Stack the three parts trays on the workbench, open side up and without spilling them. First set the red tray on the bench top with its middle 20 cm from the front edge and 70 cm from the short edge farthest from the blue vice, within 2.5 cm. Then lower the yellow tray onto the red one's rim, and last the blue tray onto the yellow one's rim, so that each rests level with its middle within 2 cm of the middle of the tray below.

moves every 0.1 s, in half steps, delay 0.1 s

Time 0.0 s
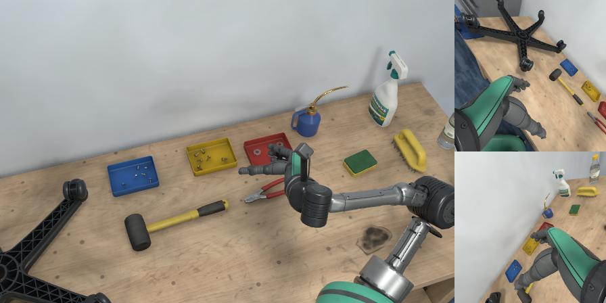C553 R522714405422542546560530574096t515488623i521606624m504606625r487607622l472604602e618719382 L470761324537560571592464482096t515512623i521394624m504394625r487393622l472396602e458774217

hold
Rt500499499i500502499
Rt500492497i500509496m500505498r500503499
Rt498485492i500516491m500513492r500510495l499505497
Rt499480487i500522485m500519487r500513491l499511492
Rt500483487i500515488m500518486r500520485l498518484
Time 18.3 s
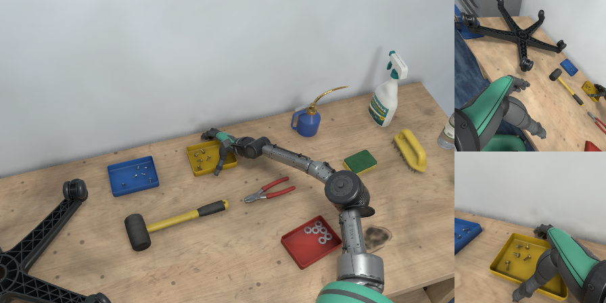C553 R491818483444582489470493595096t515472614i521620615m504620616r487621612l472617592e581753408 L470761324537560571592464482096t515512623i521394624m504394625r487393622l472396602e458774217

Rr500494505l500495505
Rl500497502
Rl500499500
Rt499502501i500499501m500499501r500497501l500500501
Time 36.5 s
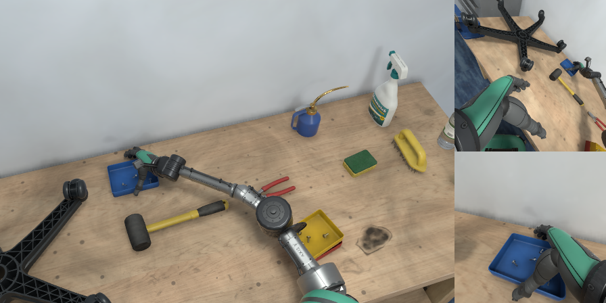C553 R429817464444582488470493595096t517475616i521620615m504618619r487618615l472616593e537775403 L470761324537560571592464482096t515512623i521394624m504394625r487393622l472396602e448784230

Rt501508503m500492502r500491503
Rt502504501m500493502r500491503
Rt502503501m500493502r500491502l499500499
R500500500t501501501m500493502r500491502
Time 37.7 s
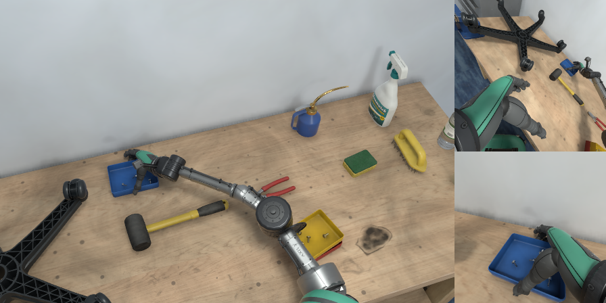C553 R428817464444582488470493595096t515480619i521620615m504603623r487601620l472614595e537775403 L470761324537560571592464482096t515512623i521394624m504394625r487393622l472396602e448784230

R500480500
R500466498500500502500
R502454498
R511438496
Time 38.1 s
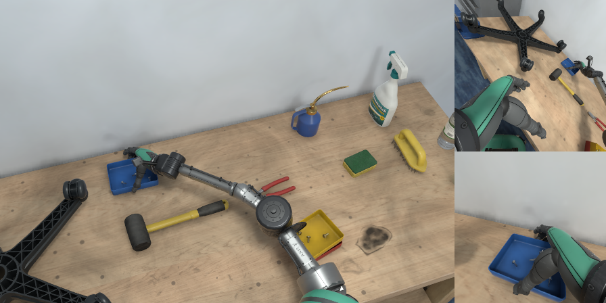C553 R428813464443581488470493595096t516482620i521620615m504604623r486601620l472614595e537774403 L470761324537560571592464482096t515512623i521394624m504394625r487393622l472396602e448784230

R524428491500498500500
R551430480500494500500
R575442470500494500500
R593464464500494500500
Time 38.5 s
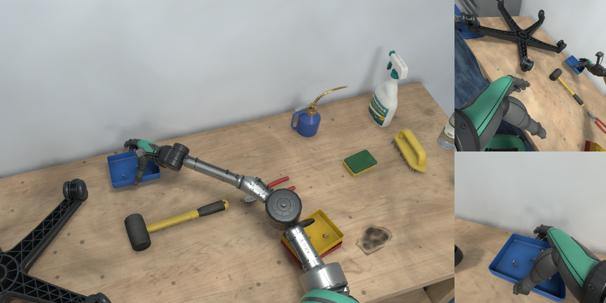C553 R433800461443581487469493595096t516482620i521620615m504604623r486602620l472614594e544767405 L469761324537560571592464482096t515512623i521394624m504394625r487393622l472396602e448784230

R600484459500492500500
R602496457500492500500
R602498457498492500500
R598500460498492498500
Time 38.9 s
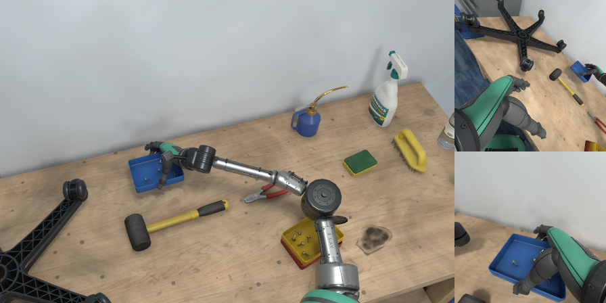C553 R453795453443581485465492593096t516482620i521620615m504604623r486602620l472614594e570766410 L470761324537560571592464482096t515512623i521394624m504394625r487393622l472396602e448784230

R589500465498492498500
R573500470
R556500476
R531500486
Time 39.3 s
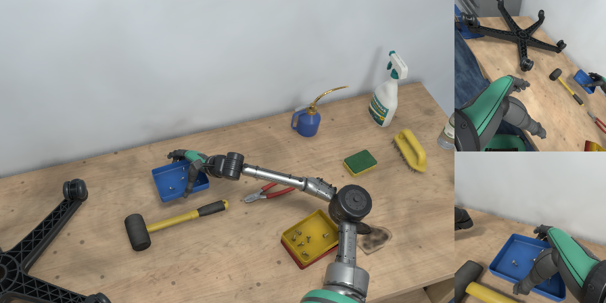C553 R471795446444581483461493592096t516482620i521620615m504604623r486602620l472614594e589772409 L470761324537560571592464482096t515512623i521394624m504394625r487393622l472396602e448784230

hold
hold
hold
R500502500 L502496498
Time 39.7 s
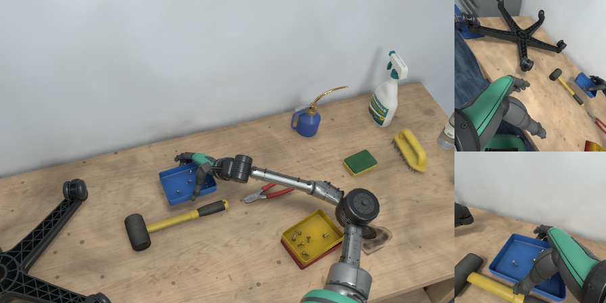C553 R474796444445581482461493592096t516482620i521620615m504604623r486602620l472614594e592774409 L470761324537560571592464482096t515512623i521394624m504394625r487393622l472396602e448784230

Re502492498 L504488499e504486493
R500502500e502482498 L504478499e507472485
Re505468497 L502470498e512462480
Re503460496 L503468496500500502500e514458480
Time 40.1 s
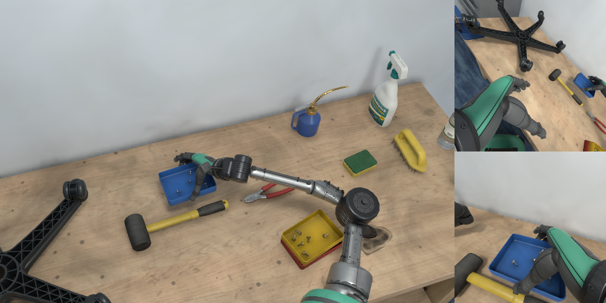C553 R474796444444581482460493592096t516482620i521620615m504604623r486602620l472614594e592773408 L470759324537560571592464482096t515512623i521394624m504394625r487393622l472396602e449780229

Re505454495 L502462498e516454481
Re503452494 L502462500500500500500e518452481
R500502500e501450496 L500460500e518452481
Re499450496 L500462500e516454483
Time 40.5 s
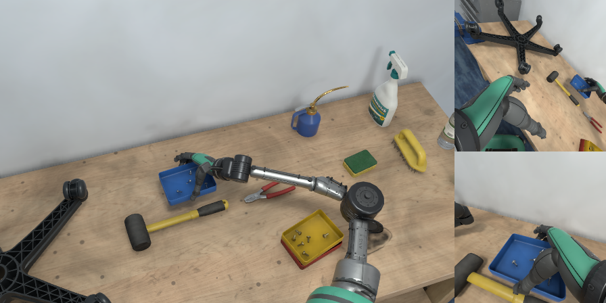C553 R474796444445581482460493592096t516482620i521620615m504604623r486602620l472614594e593764408 L471751323537560571592465482096t515512623i521394624m504394625r487393622l472396602e452771226

R502500500e499456496 L498466500e515458487
R500498500e498462498 L498470502e512464488
Re498470498 L498476502e510472490
R500498500502500500500 L498488500e506484491
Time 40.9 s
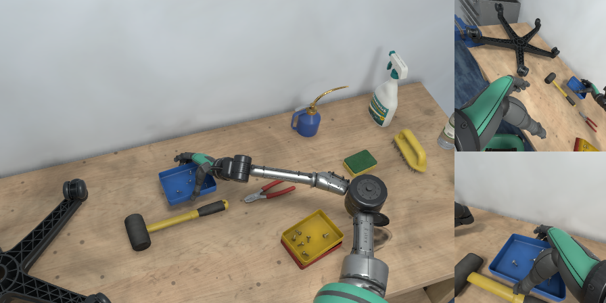C553 R474796444445581482460494592096t516482620i521620615m504604623r486602620l472614594e593755407 L470744324537560571592465482096t515512623i521394624m504394625r487393622l472396602e455762223

L498494500500500498500e503492496
R500498500 L498500500
hold
hold
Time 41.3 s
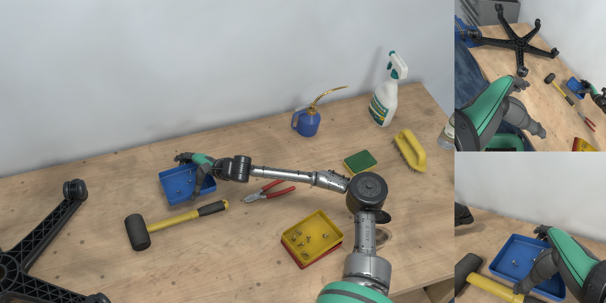C553 R474796444445581482460493592096t516482620i521620615m504604623r486602620l472614594e593753407 L470743324538559571591464482096t515512623i521394624m504394625r487393622l472396602e456760222

hold
R522496490
R546498480500498500500
R575498471500496500500
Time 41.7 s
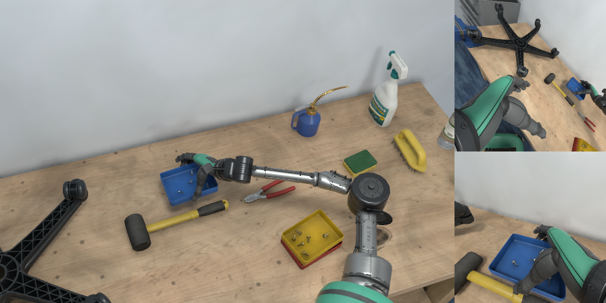C553 R477796443445581482460493592096t516482620i521620615m504604623r486602620l472614594e594753406 L470743324538559571592464482096t515512623i521394624m504394625r487393622l472396602e456760222

R590498466500494500500
R601498460500492500500
R606500457500492500500e594582442 L500498500
R608500455498492500500e588586431 L500498500
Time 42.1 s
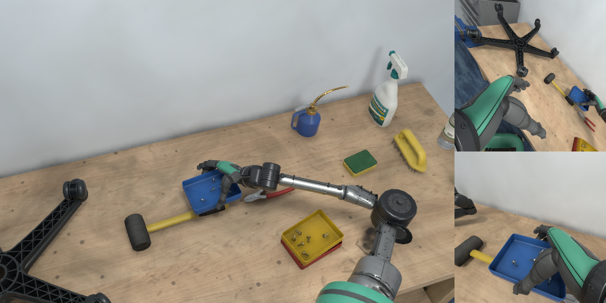C553 R495795436445581481457492590096t516482620i521620615m504604623r486602620l472614594e612763400 L470743324538559571592464482096t515512623i521394624m504394625r487393622l472396602e456760222

R606500455498492500500e577580423
R608500455500492498500e571566415
R610498455500490498500e566558407
R610500455498490498500e559550401
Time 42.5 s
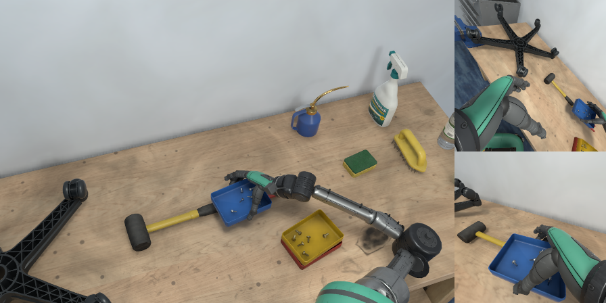C553 R517795426446581478453492588096t516482620i521620615m504604623r486602620l472614594e628779385 L470743324538559571592464482096t515512623i521394624m504394625r487393622l472396602e456760222

R610500455498492500500e550546395
R608500455498492500500e542538394
R608500453498492498500e532532394
R608498455500490498500e524528393
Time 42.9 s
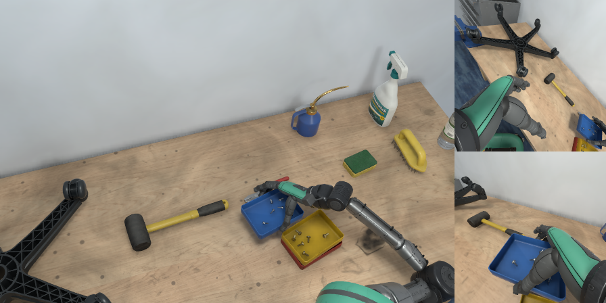C553 R539795417447581475448492585096t516482620i521620615m504604623r486602620l472614594e639789363 L470743324538559571592464482096t515512623i521394624m504394625r487393622l472396602e456760222

R608500457500490500500e515524395
R597500459
R584502465
R562502473
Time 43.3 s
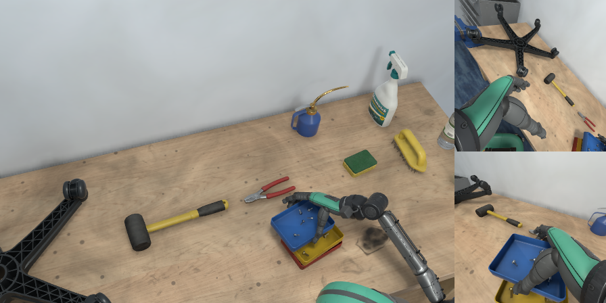C553 R559795408448581473444491583096t516482620i521620615m504604623r486602620l472614594e642795342 L470742324538559571592464482096t515512623i521394624m504394625r487393622l472396602e456760222

R544504482
R524504490
hold
hold
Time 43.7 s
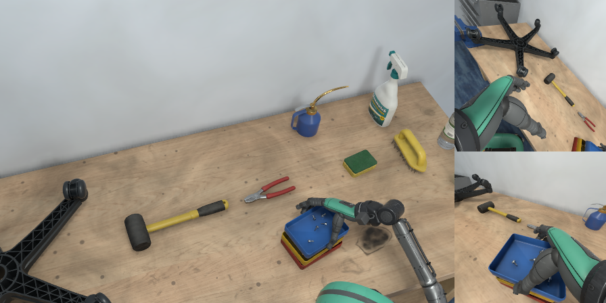C553 R566796405448581473444492582096t516482620i521620615m504604623r486602620l472614594e642797332 L470742324537559571592464482096t515512623i521394624m504394625r487393622l472396602e456760222

hold
hold
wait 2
R498508502
R495516503
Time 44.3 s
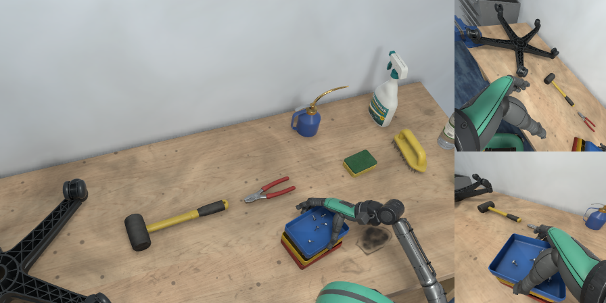C553 R566796405448581472444492582096t516482620i521620615m504604623r486602620l472614594e642796333 L470742324537559571592464482096t515512623i521394624m504394625r487393622l472396602e456760222

R495518503
R498516502
R500514500
R500510500
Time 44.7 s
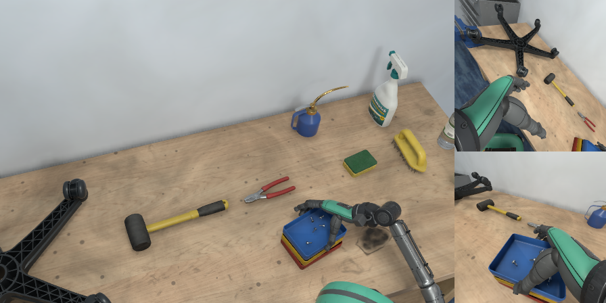C553 R566800406448581472444492582096t516482620i521620615m504604623r486602620l472614594e641797332 L470742324537559571592464482096t515512623i521394624m504394625r487393622l472396602e456760222

R500506500
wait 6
R500500500t499503501m500499500r500496501
Rt501500500m500499500r500500501
Rt500499499i500501499m500501500r500501500l500501499
Rt500498498i500502498m500502500r500501500l500502498
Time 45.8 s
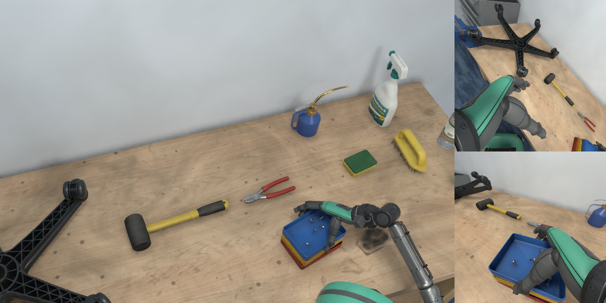C553 R566801406448581473444492582096t517481620i521620615m504604623r486603620l472614594e641798331 L470742324537559571592464482096t515512623i521394624m504394625r487393622l472396602e456760222

Rt499497498i500503497m500503500r500502500l500503497
Rt499497498i500504497m500503500r500503500l500503497
Rt502492495i500508493m500510496r500510498l498507493
Rt498491494m500517490r501513494l498507492
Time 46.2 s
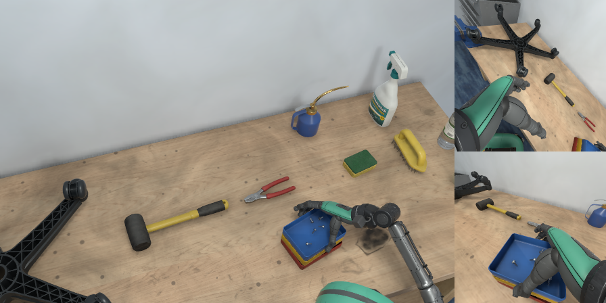C553 R566801406448581473444492582096t516478617i521624612m504608623r486606620l472618591e641798331 L470742324537559571592464482096t515512623i521394624m504394625r487393622l472396602e456760222

Rt498494496m500516490r501515491l499505495
Rt498496497i500501499m500510494r501510493l500501499
Ri500499501r501508495l501498502
Ri500497503l501497504
